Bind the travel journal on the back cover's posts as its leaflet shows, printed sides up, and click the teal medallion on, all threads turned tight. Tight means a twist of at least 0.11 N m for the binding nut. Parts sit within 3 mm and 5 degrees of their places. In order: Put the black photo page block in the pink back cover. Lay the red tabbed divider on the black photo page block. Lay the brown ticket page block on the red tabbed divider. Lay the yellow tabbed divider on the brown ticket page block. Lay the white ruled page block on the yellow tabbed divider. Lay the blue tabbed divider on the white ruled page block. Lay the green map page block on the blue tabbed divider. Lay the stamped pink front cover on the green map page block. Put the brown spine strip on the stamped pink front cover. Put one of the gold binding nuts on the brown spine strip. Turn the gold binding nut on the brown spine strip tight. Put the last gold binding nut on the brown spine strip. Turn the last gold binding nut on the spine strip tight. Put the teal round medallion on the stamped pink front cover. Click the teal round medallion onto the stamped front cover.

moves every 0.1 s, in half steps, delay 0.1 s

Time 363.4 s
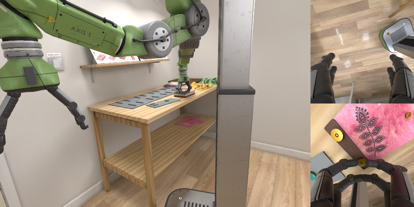C514 R556571586503599490597500522014t520485631i518515630m482505629r482495629e548489518 L439532331500600500580500561126t518574647i518426647m482426647r482574647e499487376

R496500499500540500500i497472479
R494500500498554499500i497472479
R492500500497556501500i497472479
R494500500499548502500i497472479
R496500501500536500500i496472479
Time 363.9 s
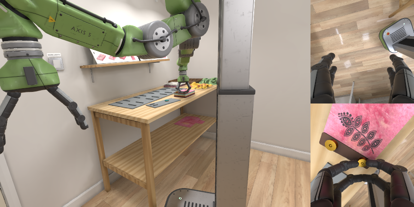C514 R554571586499599489599500485013t518486631i518515631m482505629r482495629e548487519 L439532331500600500580500561126t518574647i518426647m482426647r482574647e499487376

R497500501500524500500i496472479
R500500500500514500500i496472479
R500500500500510500500i496472479
Rt501518486i496472479
Ri496472479
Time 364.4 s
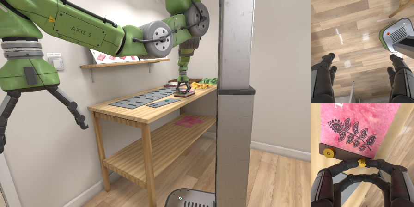C514 R553571586497599490594500465013t518486631i518515631m482505629r482495629e549486519 L439532331500600500580500561126t518574647i518426647m482426647r482574647e499487376

Ri496472480
Rt500518487i496472480
Ri496472480
R499500502500512500500i496472480
R497500501500528500500i496472480
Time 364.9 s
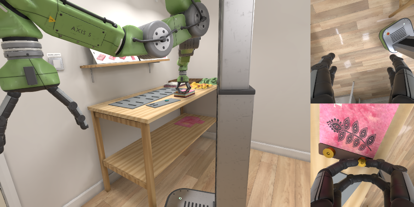C514 R553571586497599490593499464014t521485630i518515630m482505629r482495629e548486519 L440532331500600500580500561126t518574647i518426647m482426647r482574647e499487376

R497500503499532502500t498519488i497472480
R499500502499524502500i497472480
R500500500500516500500i497472480
R500500500500510500500t499519487i497472480
R501500498500506500500i497472479
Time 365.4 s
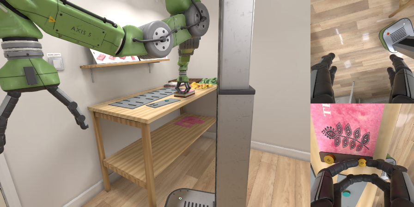C514 R552571587495599491583500445014t519486631i518515631m482505629r482495629e549485520 L440532331500600500580500561126t518574647i518426647m482426647r482574647e499487376

Ri497472479
Ri497472479
Ri497472479e501526496
Ri497472479e501526496
Ri497472479
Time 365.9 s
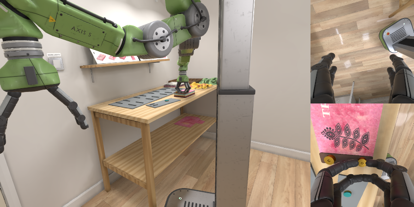C514 R552571587494599491583500444014t519486631i518515631m482505629r482495629e549486520 L440531331500600500580500561126t518574647i518426647m482426647r482574647e499487377

Ri497472479
R500500500500510500500i497472479
R499500502500528500500i497472479
R497500501500532500500i498472479
R499500502500524500500i498472479
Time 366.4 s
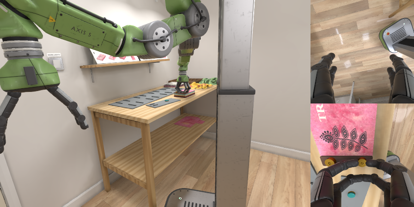C514 R551571588493599492575500434014t519486631i518515631m482505629r482495629e549486520 L440532331500600500580500561126t518574647i518426647m482426647r482574647e499487376

R500500500500514500500i498472479
R500500500499510502500i498472479
Ri498472479e500518494
R503500499500504500500i498472479
Ri498472479
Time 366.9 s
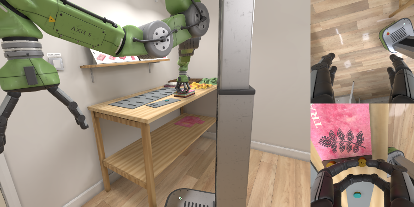C514 R551571588492599492568500427014t519486631i518515631m482505629r482495629e549486519 L440532331500600500580500561126t518574647i518426647m482426647r482574647e499487376

Rt499519486i498472479
Ri498472479
Rt500510494i499484492m500486492r500513492
Rt501501499i500499500m500499500r500501500
Rt501499500i500501500m500501500r500499500
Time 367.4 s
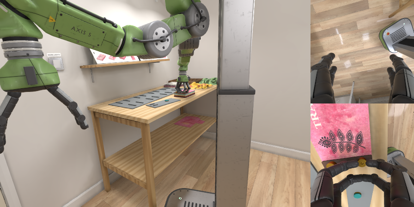C514 R551571588493599492568499426014t518485631i518515631m482505629r482495629e549486519 L439532331500600500580500561126t518574647i518426647m482426647r482574647e499487376

Rt500498500i500502500r500499500
Rt500498500i500502500m500501499r500499499
Rt500498500i500502500m500502499r500498499
Rt501492501i500508500m500512500r500488500
Ri500509500m500512501r500488501
Rt500493501i500508499
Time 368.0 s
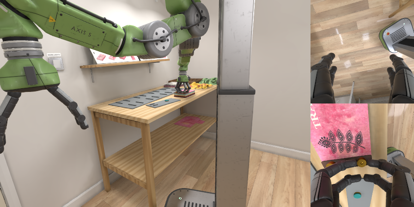C514 R551571588493599493567499426025t519479631i518521631m482513629r482487629e549486519 L440532331500600500580500561126t518574647i518426647m482426647r482574647e499487376

Ri500503500m500505501r500495501
Ri500499500
Rt500499500i500496500
Ri500495500
Rt500501500
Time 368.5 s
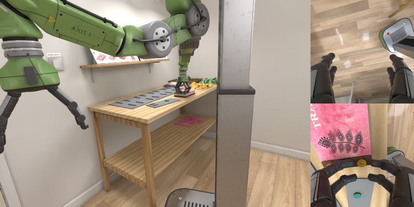C514 R551571588492599493567500426032t519475631i518523630m482520630r482480630e549486519 L440532331500600500580500561126t518574647i518426647m482426647r482574647e499487376

hold
Rt500502500m500499500r500501500
Rt500505499i500495498m500494498r500506498
R503498497500486500500t500508497i500490495m500490495r500510495
R506496495500462500500t500502501i500500501m500502501r500498501
R510494495500436500500t500499501i500504502m500505502r500495502
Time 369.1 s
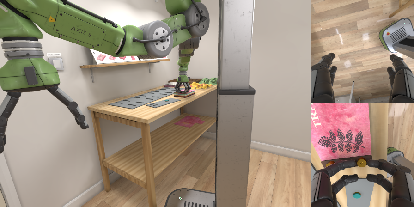C514 R551571588493599492570499429020t519480629i518517629m482515629r482485628e549486519 L440531331500600500580500561126t518574647i518426647m482426647r482574647e499487376

R513496493500414500500i500506503
R513498493500414500500i500503501
R509498497500450500500
hold
hold
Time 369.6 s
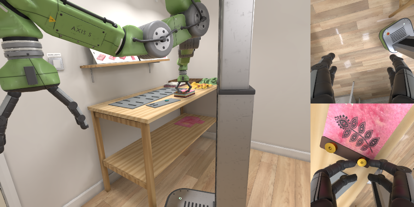C514 R554570586499599489599499483025t519480630i518521631m482520630r482480630e548488519 L440531331500600500580500561126t518574647i518426647m482426647r482574647e499487376

R501498498500500500500
hold
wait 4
R503496499
R503492499
R501486498
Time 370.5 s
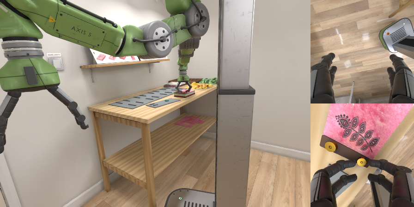C514 R554570586499599489599499483025t519479630i518521631m482520630r482480630e548488519 L440531331500600500580500561126t518574647i518426647m482426647r482574647e499487376

R500482500
R500480500
R501482498
R503486499
R503492499
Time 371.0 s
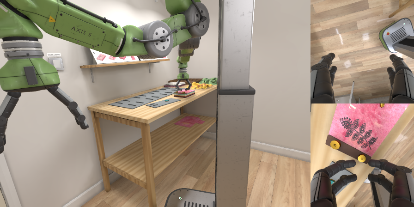C514 R554565586499599489599499483025t519479630i518521631m482520630r482480630e548486518 L440532331500600500580500561126t518574647i518426647m482426647r482574647e499487376

hold
hold
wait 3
R503500499500494500500
R503500499500488500500
R503500499500482500500
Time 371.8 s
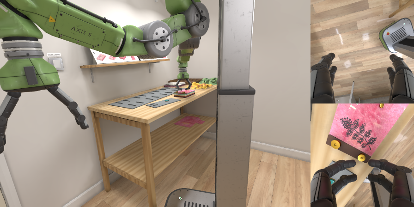C514 R554565586499599489599499485025t519479630i518521631m482520630r482480630e548486518 L440531331500600500580500561126t518574647i518426647m482426647r482574647e499487376

R504502499500478500500
R506504500502474501500
R506504500502472501500
R504502499500472500500
R504500501500474500500
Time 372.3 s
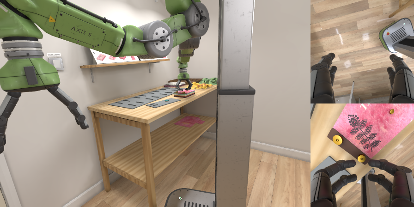C514 R555566586501599490600500506025t519479630i518521631m482520630r482480630e548487518 L440531331500600500580500561126t518574647i518426647m482426647r482574647e499487376

R504502499499480502500
R503502499499486502500
R503500499500492500500
hold
hold
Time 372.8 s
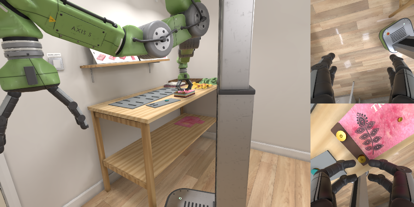C514 R556566587502599489597500523025t519479630i518521631m482520630r482480630e548488518 L440531331500600500580500561126t518574647i518426647m482426647r482574647e499487376

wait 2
R501504498
R501508498
R503510499
R503512499
R503512499
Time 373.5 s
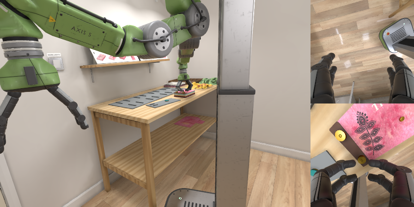C514 R556568587502599490597500523025t519479630i518521631m482520630r482480630e548488518 L440531331500600500580500561126t518574647i518426647m482426647r482574647e499487376

R501510498
R500508500
R500506500
hold
R501500498
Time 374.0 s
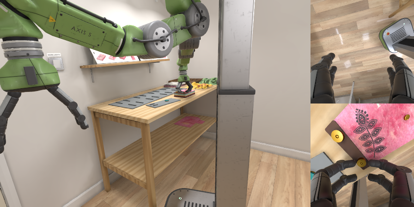C514 R556570587503599489597500523025t519479630i518521631m482520630r482480630e548489519 L440531331500600500580500561126t518574647i518426647m482426647r482574647e499487376

hold
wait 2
R503500497
R504500495
hold
hold
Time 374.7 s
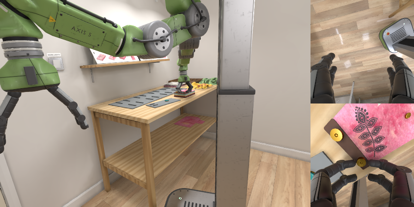C514 R556571586503599490597500523025t519479630i518521631m482520630r482480630e548489518 L440531331500600500580500561126t518574647i518426647m482426647r482574647e499487376

hold
Rt500506500i500495500m500495500r500505500
R500500500
Rt500505500i500495500m500495500
Rt500499500i500495500m500495500r500505500
Ri500499500m500495500r500505500
Rm500495500
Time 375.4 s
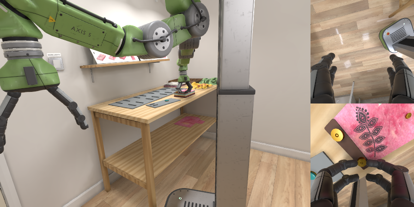C514 R556571586503599490597500523017t519483631i518516631m482514631r482485630e548489518 L439532331500600500580500561126t518574647i518426647m482426647r482574647e499487376

R501500498m500495500r500505500
Ri500501500m500495500r500505500
Rm500495500r500505500
Rm500495500r500505500
Rt500509496i500489494m500491494r500509494
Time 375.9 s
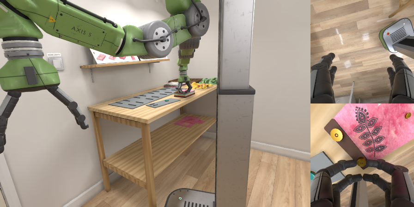C514 R556571586503599490597500523018t519482631i518516631m482507631r482492631e548489518 L440531331500600500580500561126t518574647i518426647m482426647r482574647e499487376

Rt500515492i500479487m500482486r500518486
Rt500520487i500472480m500476477r500524478
Rt500518488i500474481m500477480r500523480
Rt499519488i500472481m500476481r500524481
hold
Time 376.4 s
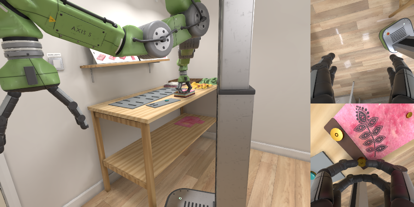C514 R556571586503599489597500523014t519485630i518515630m482505629r482495628e548489518 L440531331500600500580500561126t518574647i518426647m482426647r482574647e499487376

hold
hold
hold
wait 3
R501498498500510500500
R496498499500526500500
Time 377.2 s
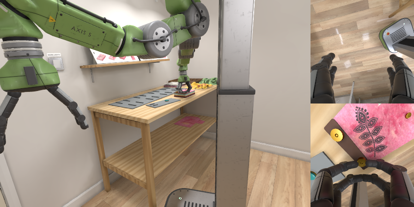C514 R556571586503599490597500523014t517485630i518515630m482505629r482495629e548489518 L440531331500600500580500561126t518574647i518426647m482426647r482574647e499487376

R496498499500532500500
R496500499501524503500
R499500497501514503500
R499498497500510500500
Rt502519487i499472480
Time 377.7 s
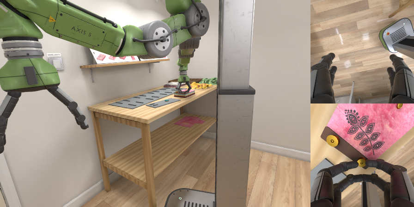C514 R555571586500599490600500503013t516485631i518514630m482505629r482495629e548488519 L440531331500600500580500561126t518574647i518426647m482426647r482574647e499487377

Ri499472480
Ri498472479
R502500501i498472479
Rt501519486i498472479
Ri498472479
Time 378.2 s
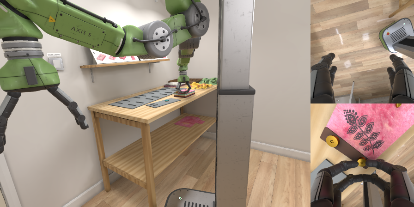C514 R555571586500599489600500501013t518485631i518515631m482505629r482495629e548488519 L440532331500600500580500561126t518574647i518426647m482426647r482574647e499487376

R500500500500512500500i498472479
R497500501500528500500i498472479
R497500501500532500500i498472479
R497500501500524500500i498472479
R500500500500516500500i498472479
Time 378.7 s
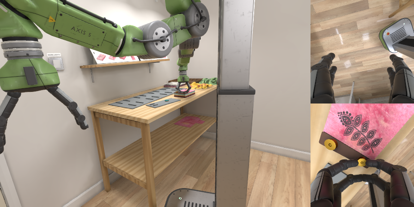C514 R554571586499599489599500486014t519485631i518515631m482505629r482495629e548488519 L440532331500600500580500561126t518574647i518426647m482426647r482574647e499487376

R500500500499510502500i498471479
R501500498499506502500i498472479
R503500499500504500500i498472479
Ri498472479
Ri498472479
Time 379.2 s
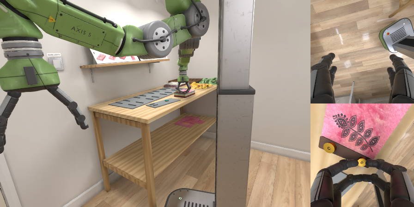C514 R553571586498599489598500478014t519485631i518515631m482505629r482495629e548487519 L440532331500600500580500561126t518574647i518426647m482426647r482574647e499487376

Ri499472479
R500500500500510500500i499472479
R497500501500528500500i499472479
R497500501500534500500i499472479
R497500501499524502500i499472479
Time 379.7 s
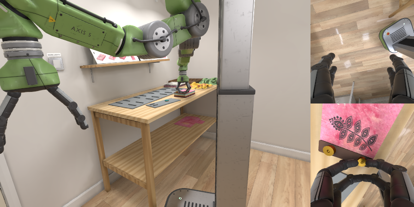C514 R553571586497599490594499466014t519485631i518515631m482505629r482495629e548487519 L439532331500600500580500561126t518574647i518426647m482426647r482574647e499487376

R500500500499516502500i499472479
R500500500502510501500i499471479m500476480
R500500500500506500500i499472480
R502500501500504500500
hold
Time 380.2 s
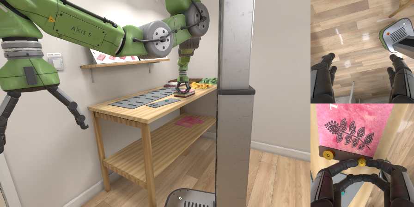C514 R552571587495599490590500456014t519485631i518515631m482505629r482495629e549486519 L440532331500600500580500561126t518574647i518426647m482426647r482574647e499487376

R503500499
hold
hold
R500500500500518500500
R497500501500534500500
R497500501500532500500
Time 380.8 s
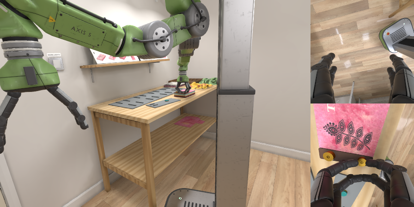C514 R552571587495599491586500449014t519485631i518515631m482505629r482495629e549486519 L439532331500600500580500561126t518574647i518426647m482426647r482574647e499487376

R499500502499520502500
R500498500499512502500
R500500500500508500500
hold
hold
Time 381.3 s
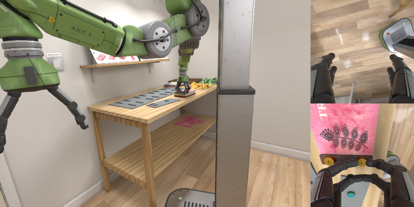C514 R551571587494599491578500437014t519485631i518515631m482505629r482495629e549485519 L440531331500600500580500561126t518574647i518426647m482426647r482574647e499487376

R499500502500520500500
R497500503500536500500
R499500504502532501500
R499500502502520501500
R500498500500512500500
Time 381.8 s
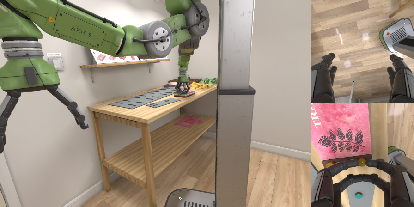C514 R551571588492599494564500423014t519485631i518515631m482505629r482495629e549485519 L439532331500600500580500561126t518574647i518426647m482426647r482574647e499487376

R500498500499508502500
hold
R502500501500502500500
hold
hold
